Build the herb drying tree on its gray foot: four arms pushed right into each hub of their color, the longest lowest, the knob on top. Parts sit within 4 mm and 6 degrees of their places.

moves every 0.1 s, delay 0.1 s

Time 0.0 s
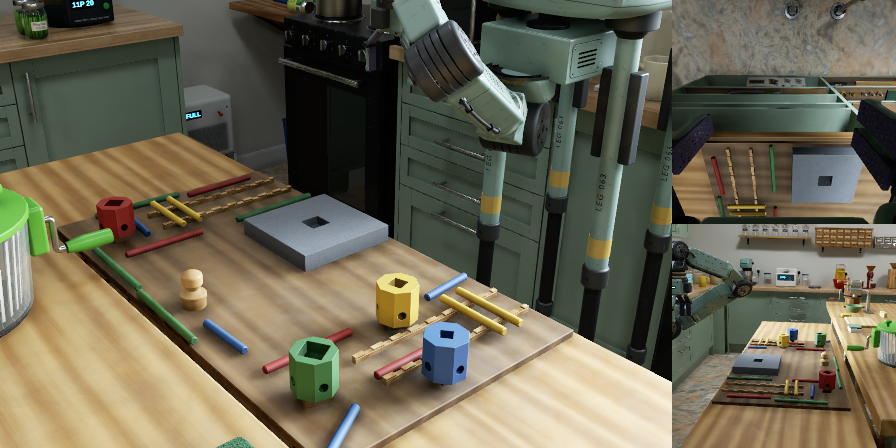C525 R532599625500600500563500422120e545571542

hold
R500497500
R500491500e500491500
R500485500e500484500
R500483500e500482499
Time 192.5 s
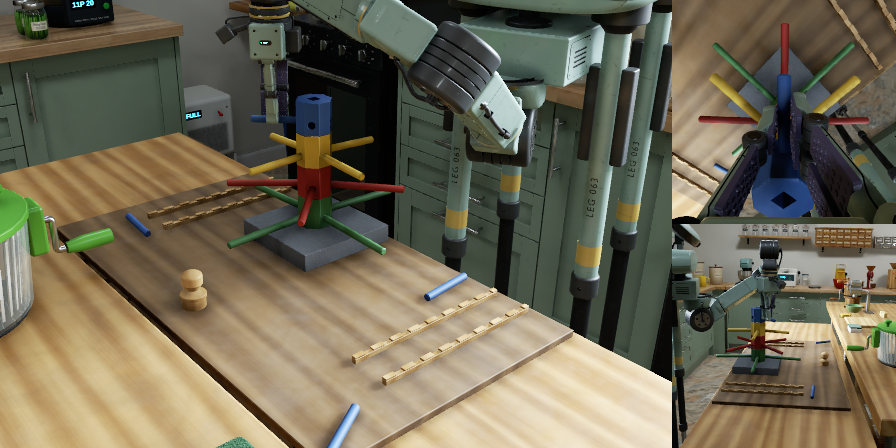C525 R480596561500600500511500599011e544565504

hold
R501500500
hold
hold
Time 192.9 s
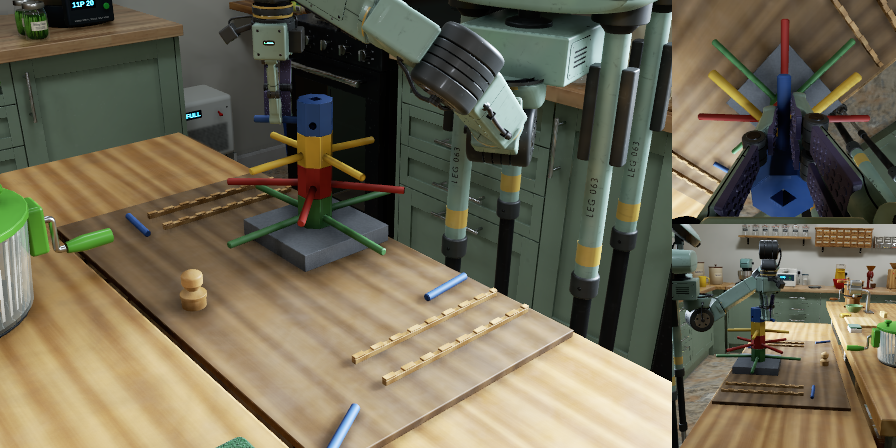C525 R480596561500600500511500599011e545565504

hold
R500500500501500500512
hold
R500500500500500500500
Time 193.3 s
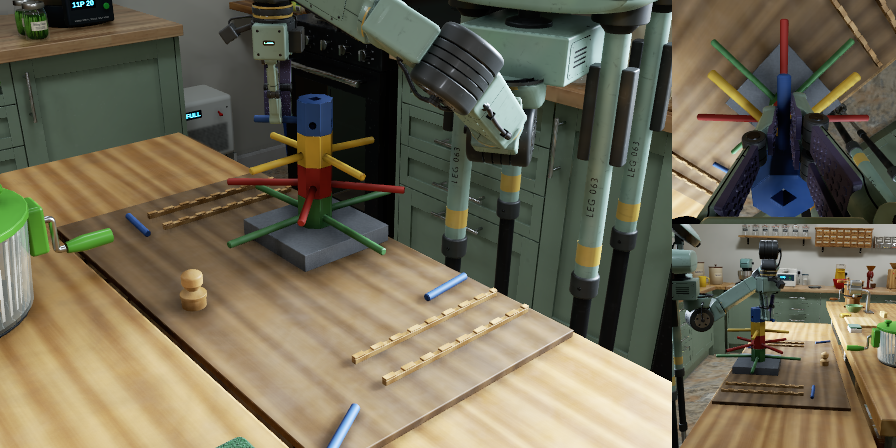C525 R480596561500600501511499599016e545565504

R500500500
hold
hold
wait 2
R500490499
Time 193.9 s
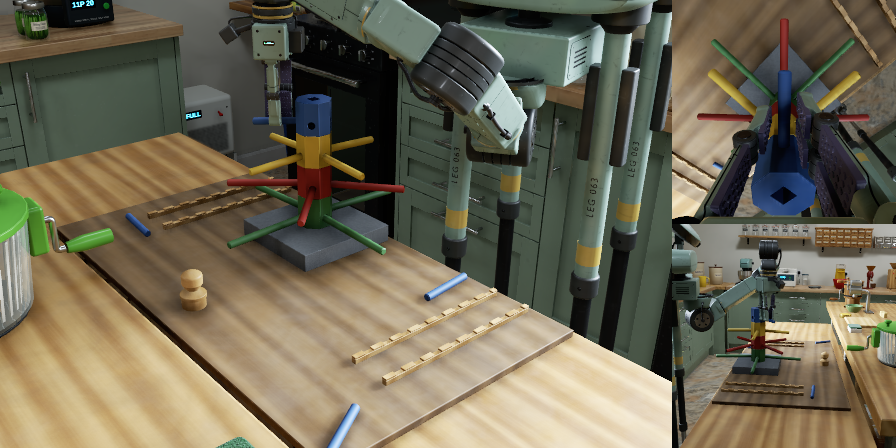C525 R480596561500600500511500599023e545565504

R499481495
R495481482500497500500
R492488466500494500500
R492498451500491500500
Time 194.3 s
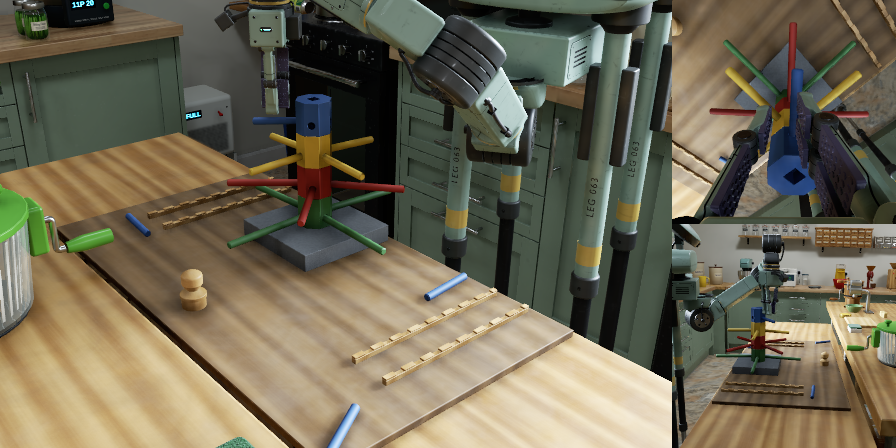C525 R479590556500600500508500600023e545563505

R495506443500488500503
R501513442500487500500
R506517441500485500500
R510520442499484500500
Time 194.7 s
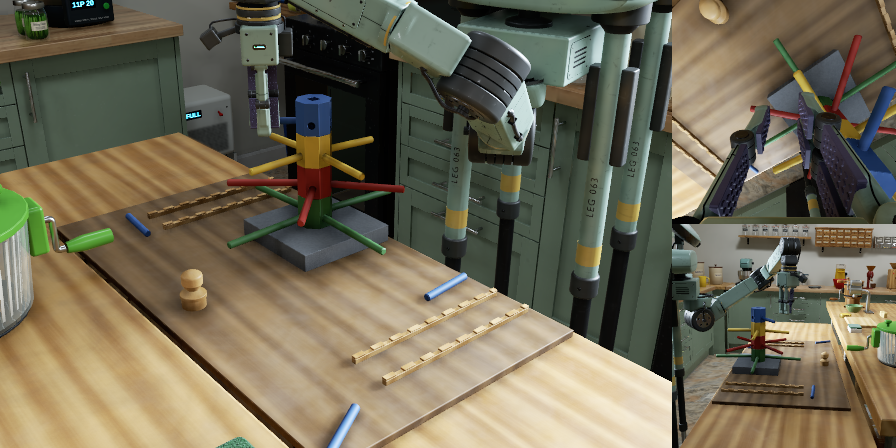C525 R478593532500600501491499600026e553567500

R512521444499483500500
R514522444499482500500
R515522445499481500503e526516489
R515522446500481500500
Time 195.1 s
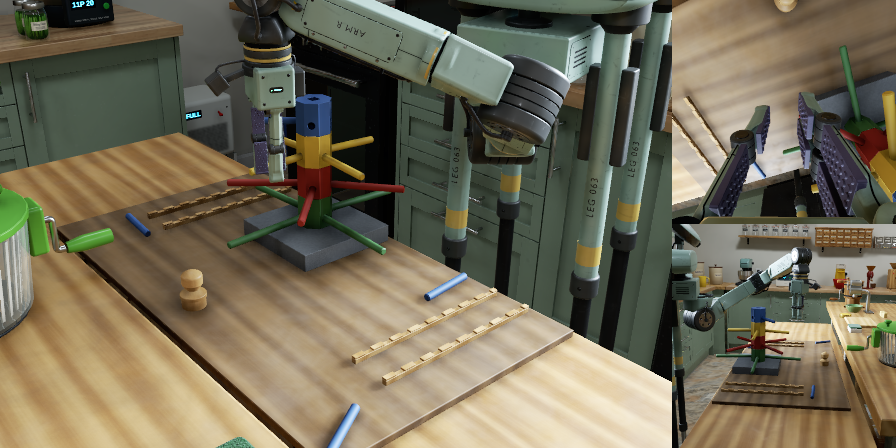C525 R483602509500600501466500594026e565572494

R515522446500481500503
R515523445499480500500
R515523446499480500500
R515523446499481500500
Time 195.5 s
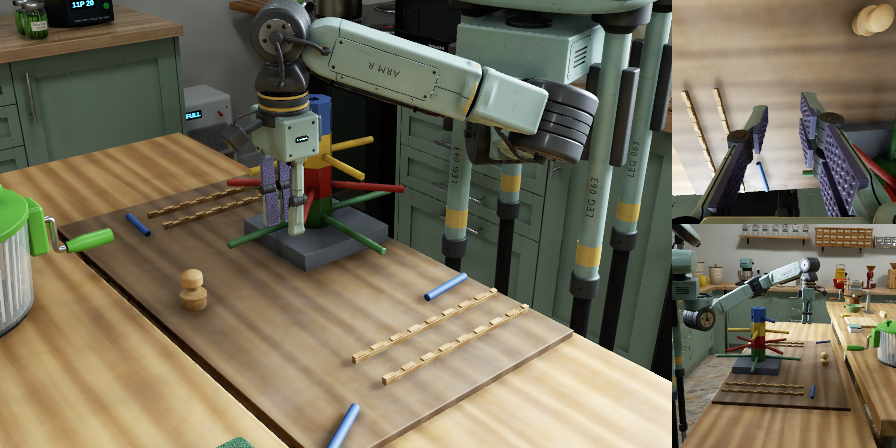C525 R490612483500600501438499578030e575580490

R516523445499481500500
R516523445500482500500
R515522447500483500500
R514523447499484500500
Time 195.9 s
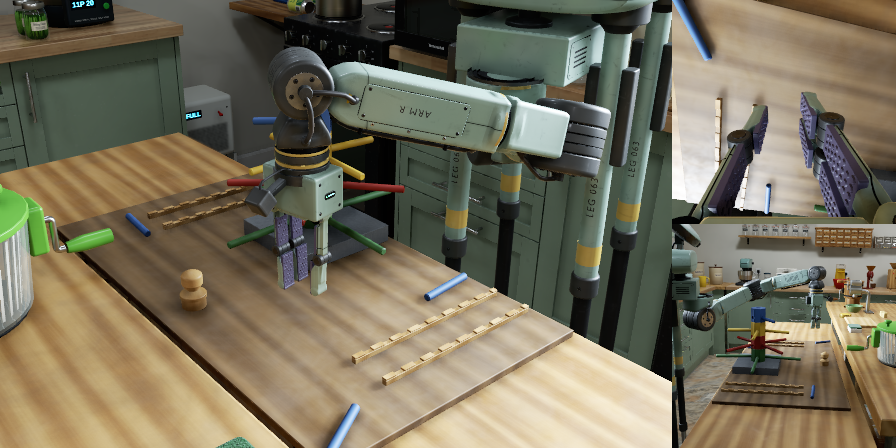C525 R496621463500600501422499562030e579583489

R515524446499484500500
R514524447499487500500
R514525448499488500500
R512524455499490500500
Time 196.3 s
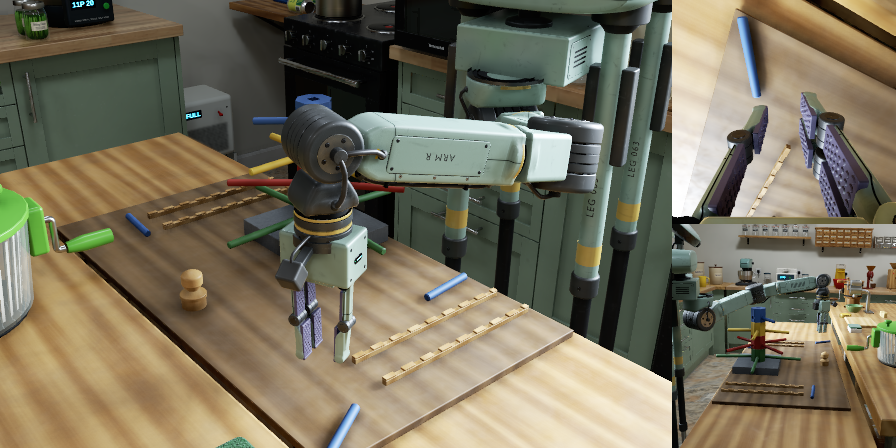C525 R503632437500600501409500542030e575590487

R508521466499493500500
R505517479
R500513492
R499507498
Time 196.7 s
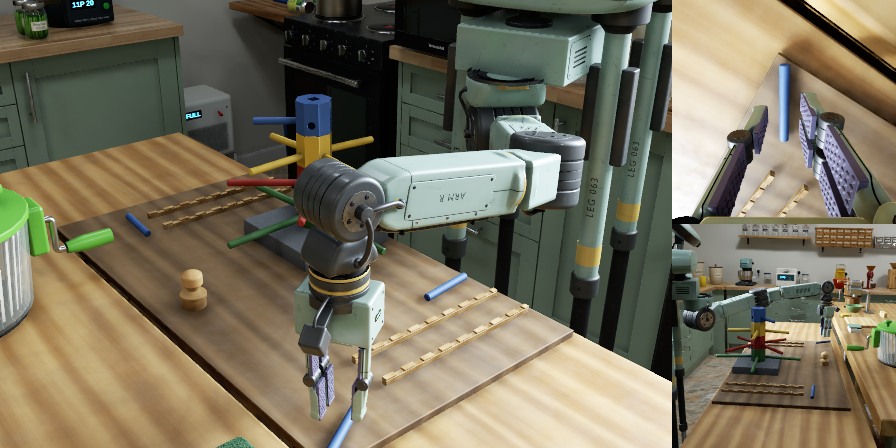C525 R506639428500600501406500535030e572593487

hold
hold
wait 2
R499507500
R500513500
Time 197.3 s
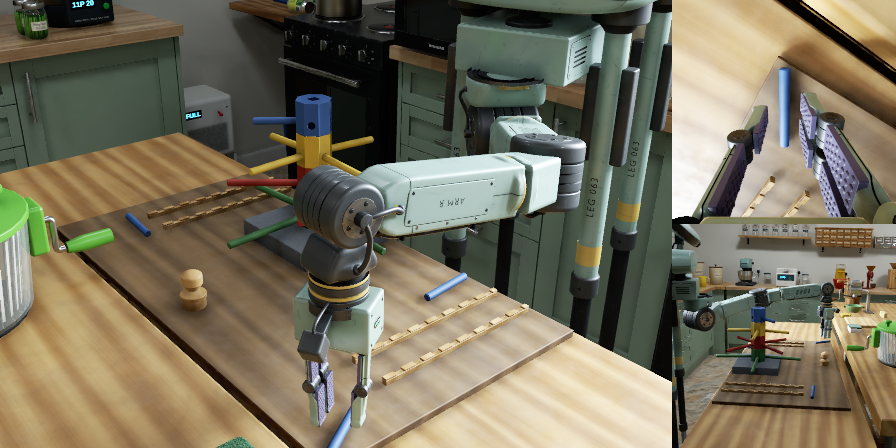C525 R506641427500600501407500536030e572594486

R500516500
R500515500499500500492
R500511500
R500506500
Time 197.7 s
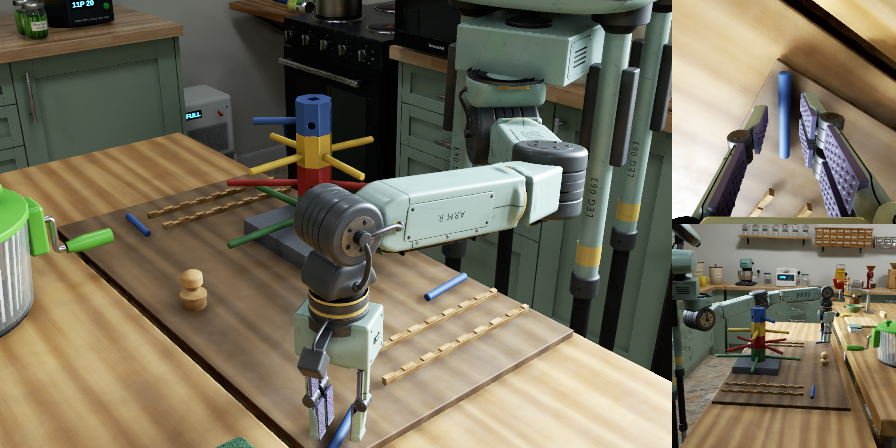C525 R506646427500600500407500536030e573597486

R500502500
hold
R500500500500500500485
hold
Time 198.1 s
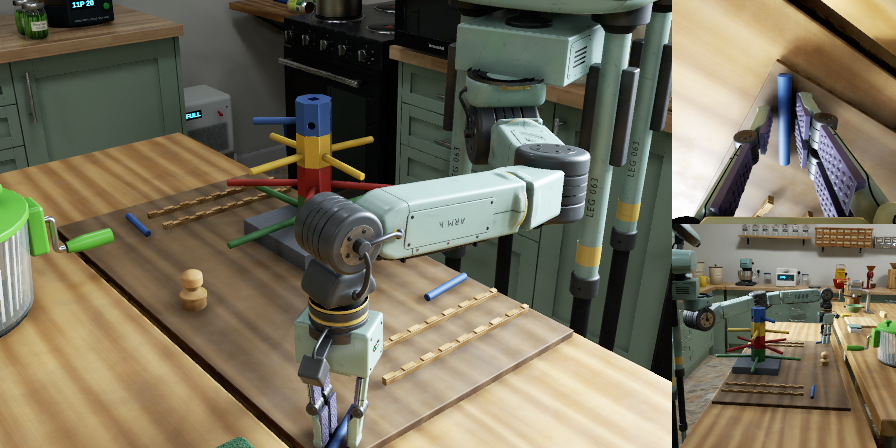C525 R506648427500600500407500536022e574598486

hold
hold
hold
hold
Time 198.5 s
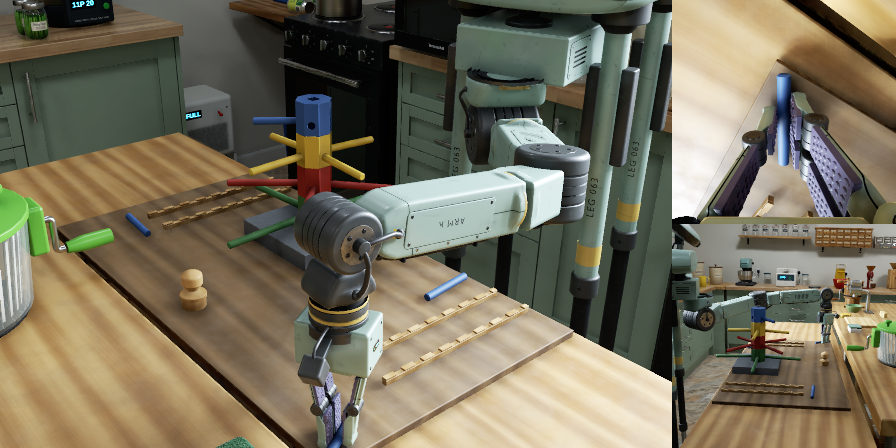C525 R506648427500600500407500536011e574598486

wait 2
R500490501
R500479505
R498472520500499500500
R495473536501498500500
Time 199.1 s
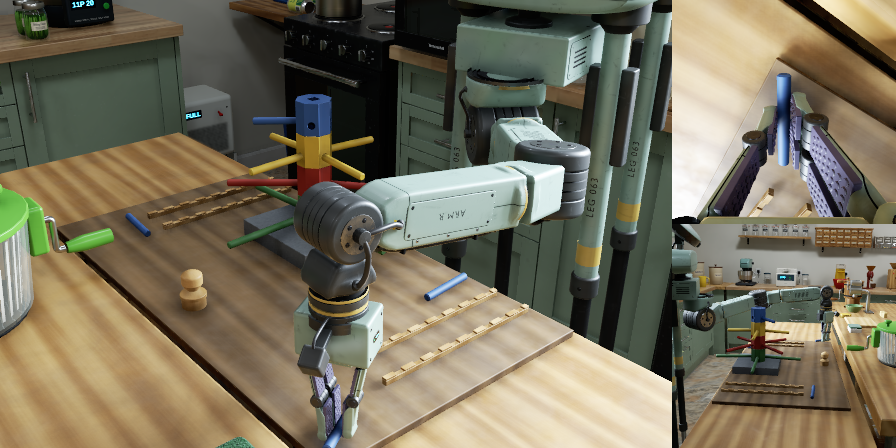C525 R506644428500600500407500536011e574595486

R494472548501497500500
R494472554501497500500
R493472557501496500500e517486505
R493474557501496500500e511489504
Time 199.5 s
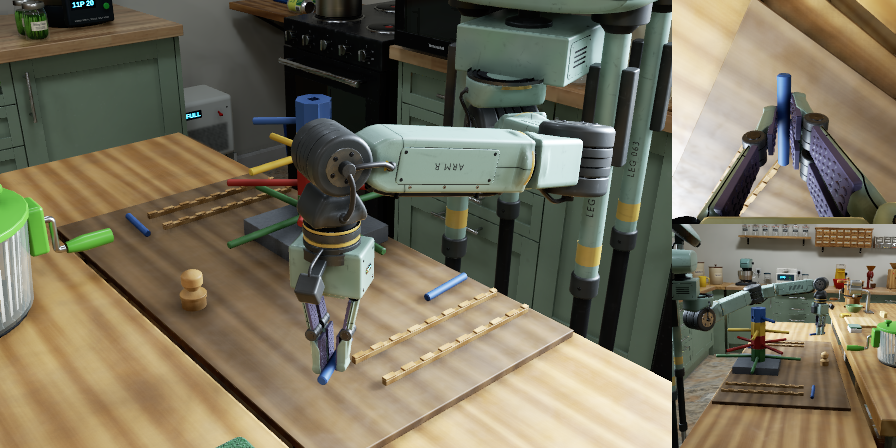C525 R503632446500600499405500533011e582589488

R492475559501495500500e508487505
R493475558501495500500
R493474558501495500500
R493474557502495500500
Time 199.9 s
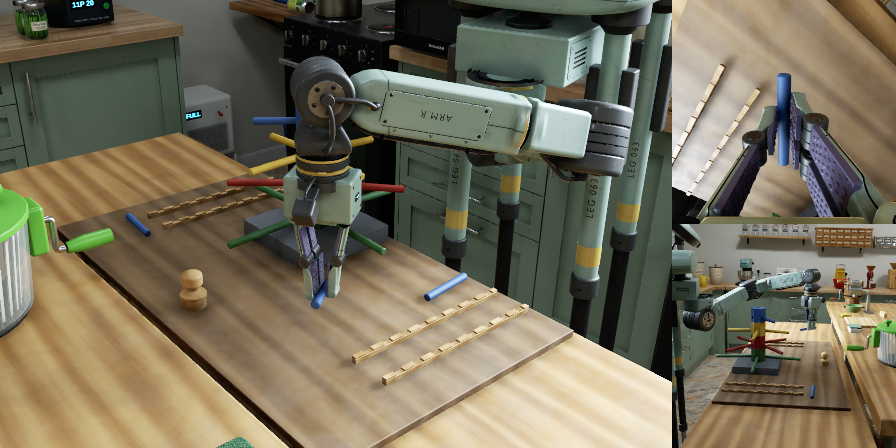C525 R500620473499600499403500525011e587581491

R492475557502495500500
R492475558501495500500
R492475559501496500500
R492475559501496500500
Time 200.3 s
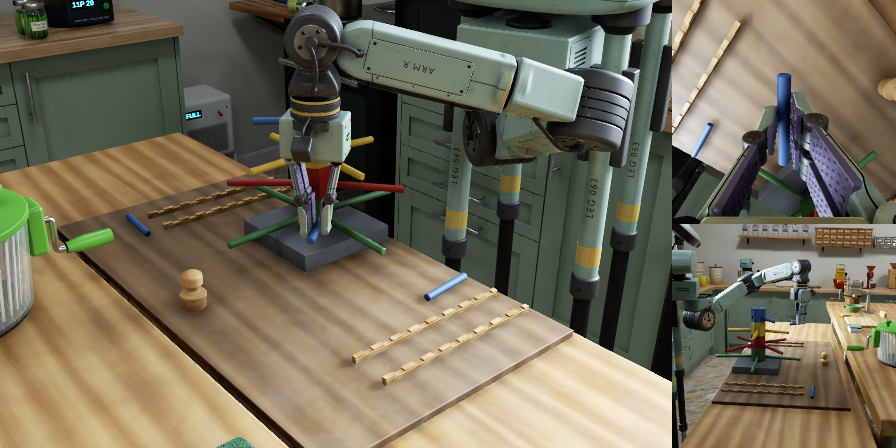C525 R498611493499600499402500519011e585574493

R492475558501496500500
R492476557501496500500e479486506
R493479553501496500500e475494502
R494483547e477492504
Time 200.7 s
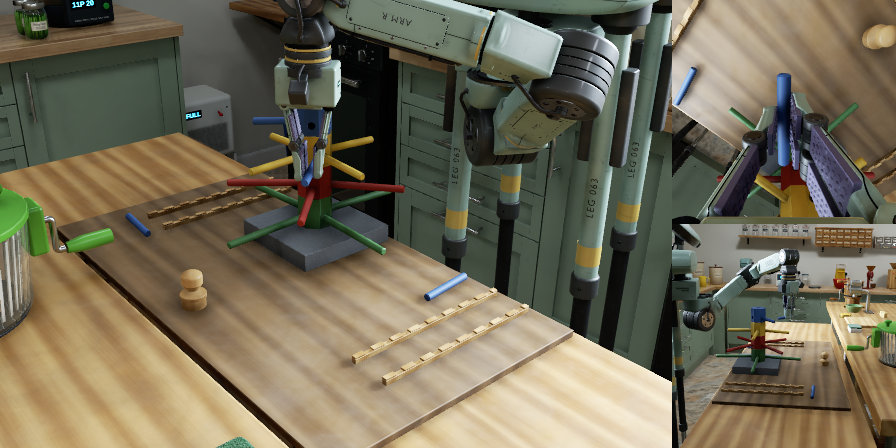C525 R495600520499600499401499513011e577565497

R496489537501499499500e483491506
R497494526501499500500e486498502
R498499514e488507497
R499501505e491509495
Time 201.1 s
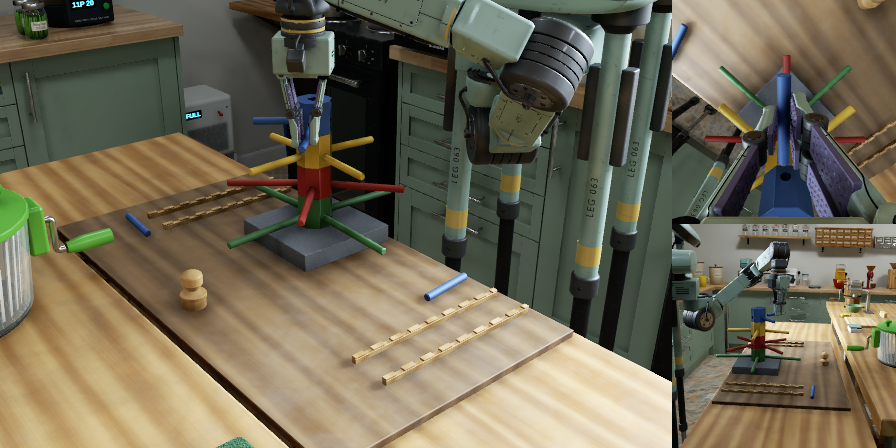C525 R493596534500600499401500511011e572563499

Re495506497
hold
hold
R500500501
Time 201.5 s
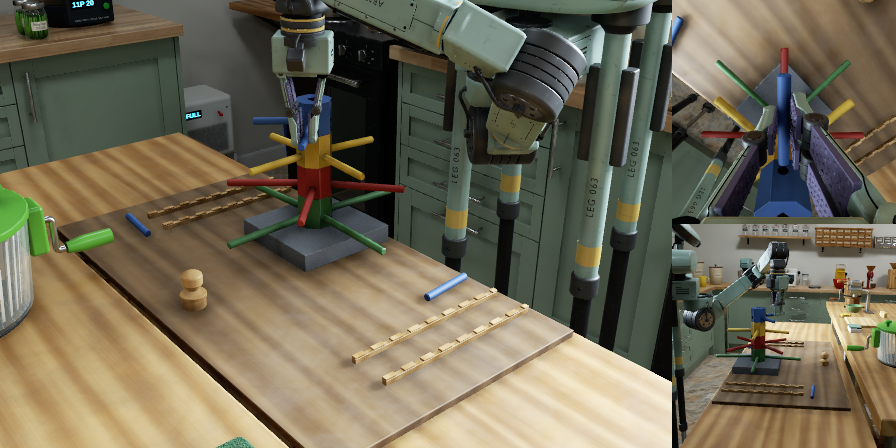C525 R493596535499600500401499511011e569565497

R500500503
R501500505
R501500506
R501500505
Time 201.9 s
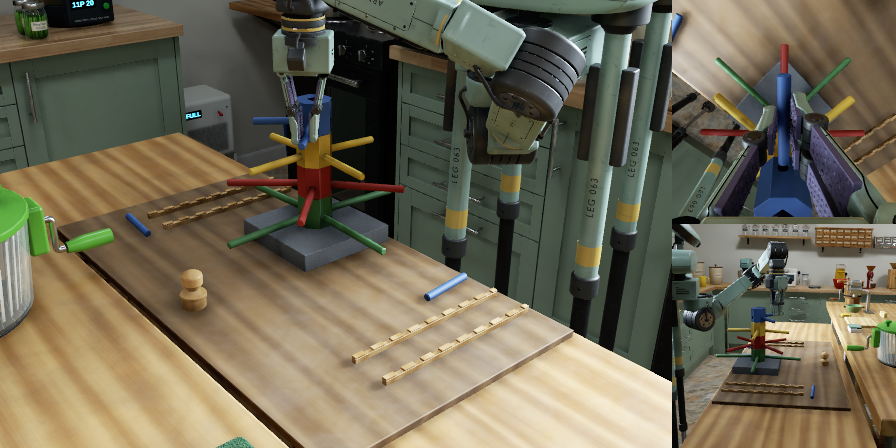C525 R493596536499600500401499510011e569565498

R501500505
R500500505
R500500506
R500500506
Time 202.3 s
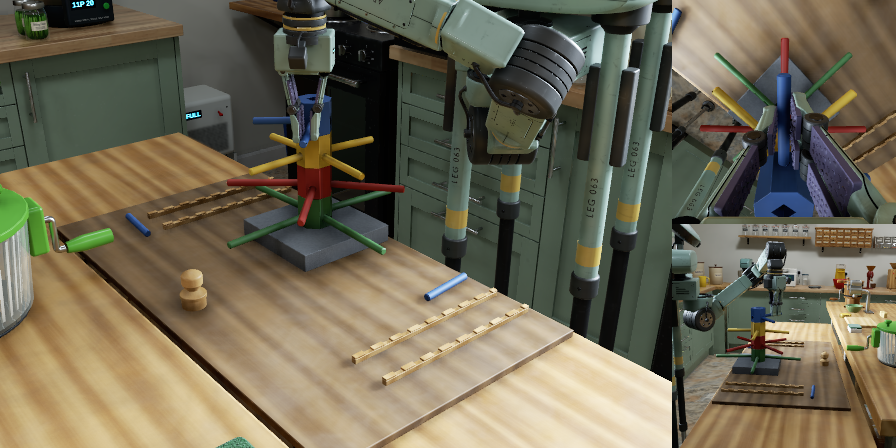C525 R493596538499600500401499511011e569564498

R501500506
R501500505
R500500505
R500500506
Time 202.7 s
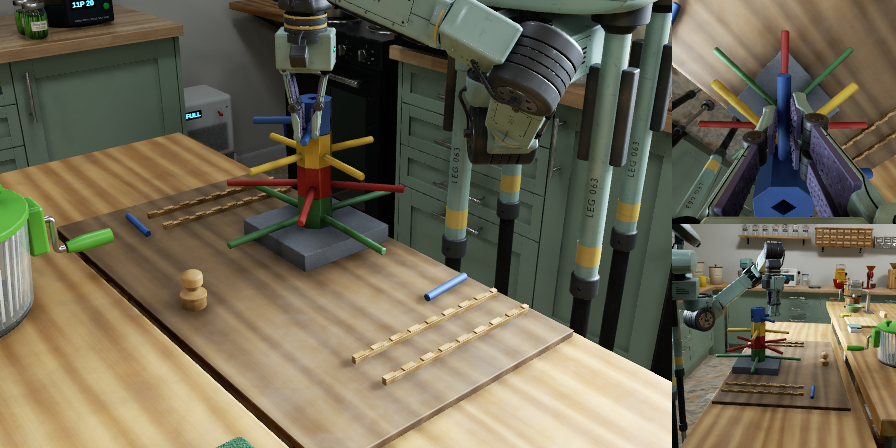C525 R494596541499600500401499511011e568563499

R501500506
R501500505
R501500505
R500500504
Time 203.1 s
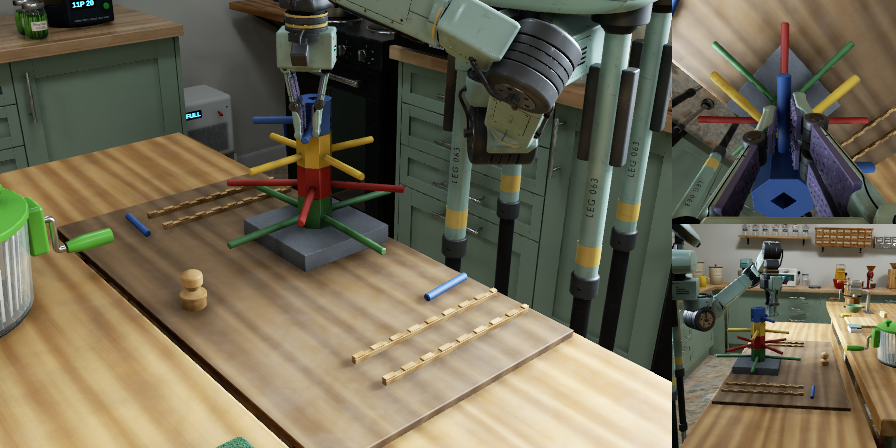C525 R494596543499600500401499511011e568563499

hold
hold
hold
R500500500500500500512
hold
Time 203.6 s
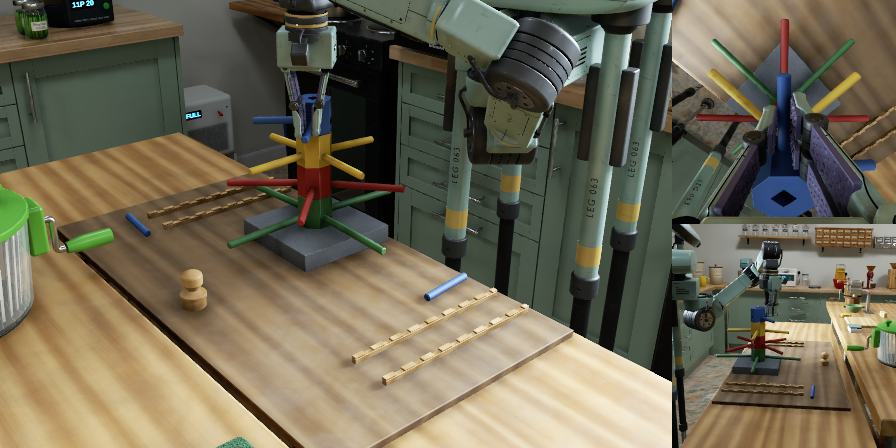C525 R494596544499600500401499511011e568563499

hold
hold
hold
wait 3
R500489500
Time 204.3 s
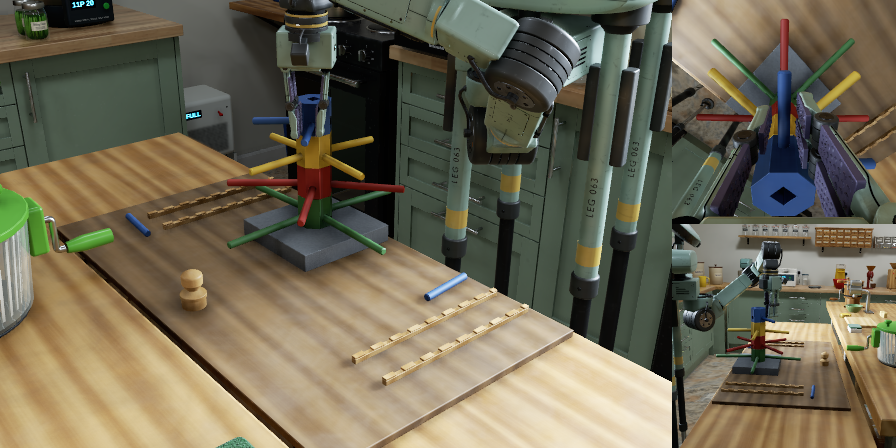C525 R494596544499600500401499511023e568563499

R500477500
R500467501e495488508
R500465500e494488509
R500471500e494490508
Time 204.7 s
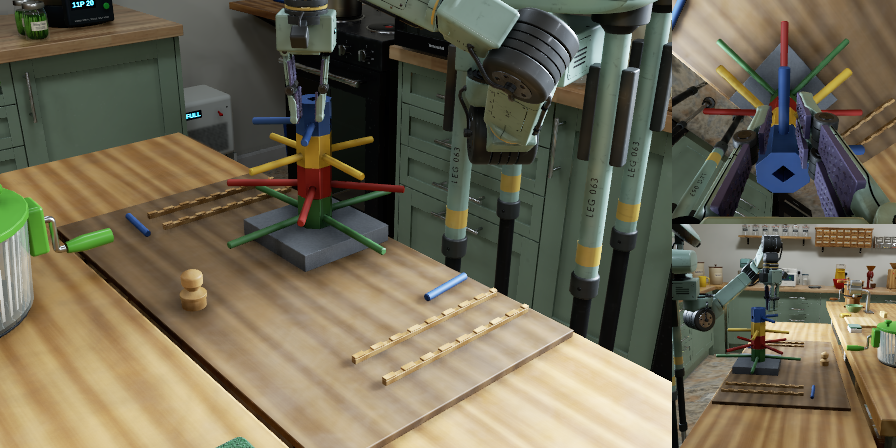C525 R494588544499600500401499511023e567560501

R501482501e496494505
R500492500
hold
hold
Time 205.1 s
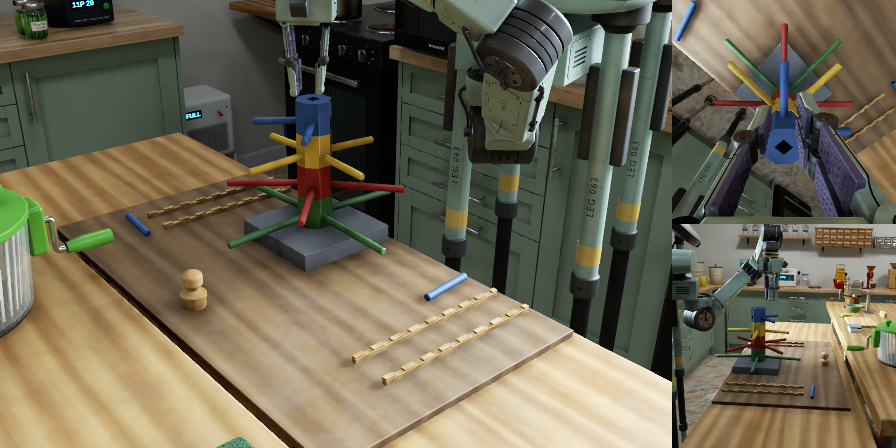C525 R494579544499600500401499511023e565557504

R500500500
hold
B499498501
B496495502
B493490503
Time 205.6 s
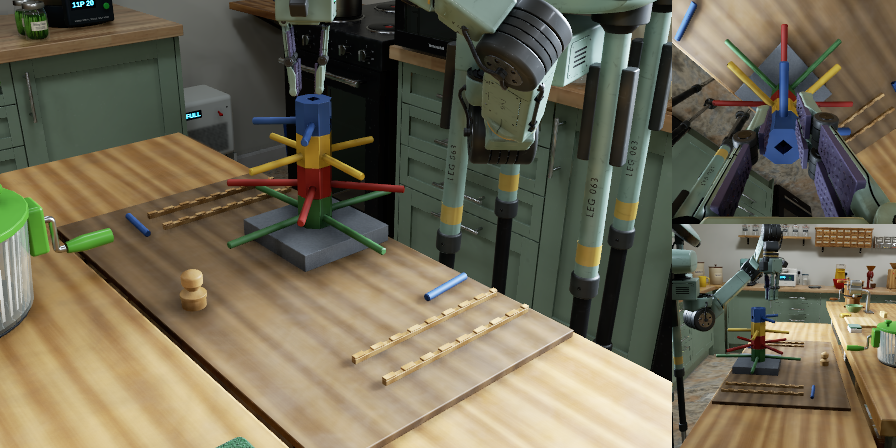C525 R494579544499600500401499510023e565557504

B491485505
B489481506
B486477508
B484474509
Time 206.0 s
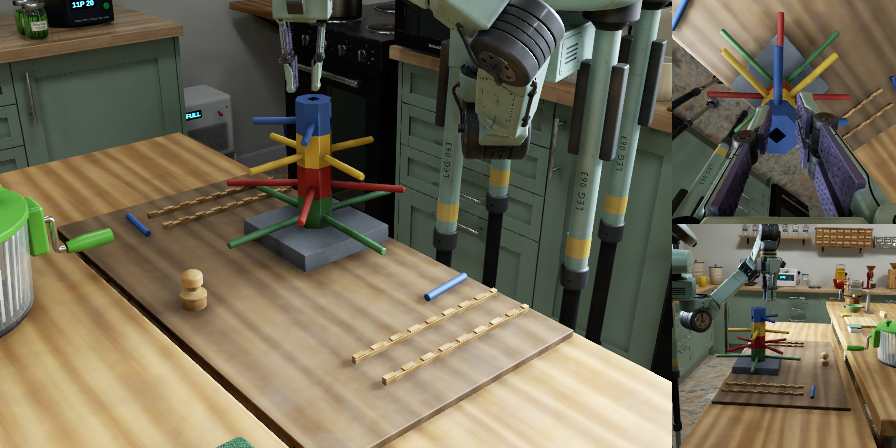C525 R492579550499600500400499509023e564557509

B481470511
B480468511
B477464512
B476461513
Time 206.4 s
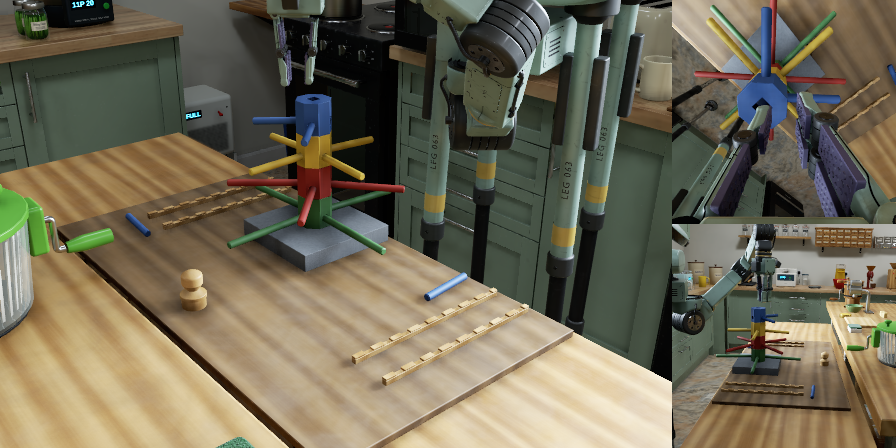C525 R488579561499600500400499505023e562557525

B475459514
B474457515
B473455515
B472454516
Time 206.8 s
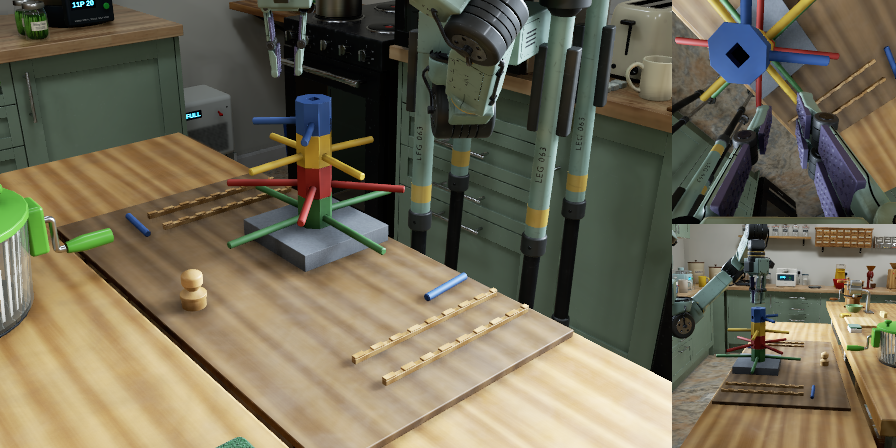C525 R484579574499600500400499502023e559557538

B472454516
B471453516
B472455515
B472454515
